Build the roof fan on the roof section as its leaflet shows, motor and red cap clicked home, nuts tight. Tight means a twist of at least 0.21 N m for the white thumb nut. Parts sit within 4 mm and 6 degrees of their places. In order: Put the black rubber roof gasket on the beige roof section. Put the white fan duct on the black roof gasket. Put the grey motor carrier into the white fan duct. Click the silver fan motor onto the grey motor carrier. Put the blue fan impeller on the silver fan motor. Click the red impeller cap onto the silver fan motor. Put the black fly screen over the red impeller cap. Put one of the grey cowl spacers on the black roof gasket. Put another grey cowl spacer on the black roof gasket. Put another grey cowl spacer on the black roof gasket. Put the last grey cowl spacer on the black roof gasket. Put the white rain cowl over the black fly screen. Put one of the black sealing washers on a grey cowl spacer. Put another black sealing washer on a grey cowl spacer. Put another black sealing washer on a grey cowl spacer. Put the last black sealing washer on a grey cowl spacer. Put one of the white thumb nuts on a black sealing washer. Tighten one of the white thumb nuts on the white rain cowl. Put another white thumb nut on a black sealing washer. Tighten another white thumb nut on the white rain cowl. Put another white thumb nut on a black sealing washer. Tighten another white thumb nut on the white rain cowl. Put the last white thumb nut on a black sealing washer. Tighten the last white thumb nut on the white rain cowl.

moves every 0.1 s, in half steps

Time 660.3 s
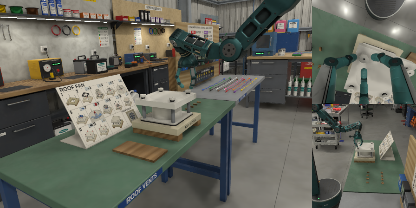C515 R536554533500600501433501426042t500471652i525515652m475515652e574511480

R510476488507490507500
R518466481514498513500
R523458474519500518500
R528454471521500520500
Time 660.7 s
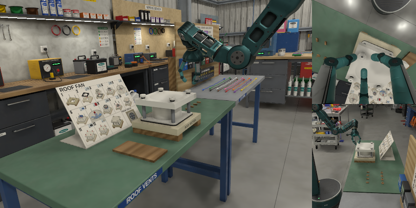C515 R539546529489599512435502424042t500471652i525515652m475515652e580518474

R523462476516500515500
R515476482510500510500
R505488493
hold
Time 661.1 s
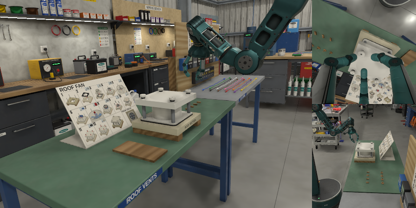C515 R542541526482597519435503424042t500471652i525515652m475515652e585523469

hold
R500500500500500500500
hold
hold
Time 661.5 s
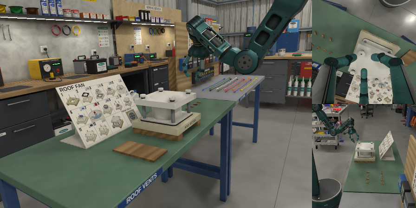C515 R542541526482597519435503424042t500471652i525515652m475515652e585523469

hold
hold
hold
hold
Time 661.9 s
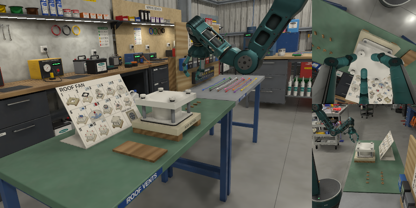C515 R542541526482597519435503424042t500471652i525515652m475515652e585523469

hold
hold
hold
hold
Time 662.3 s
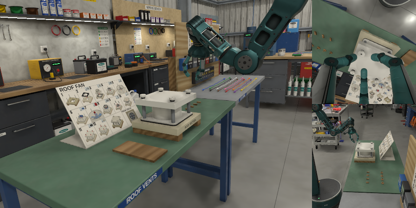C515 R542541526482597519435503424042t500471652i525515652m475515652e585523469

hold
hold
hold
hold
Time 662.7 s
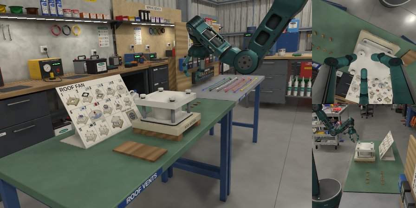C515 R542541526482597519435503424042t500471652i525515652m475515652e585523469

done
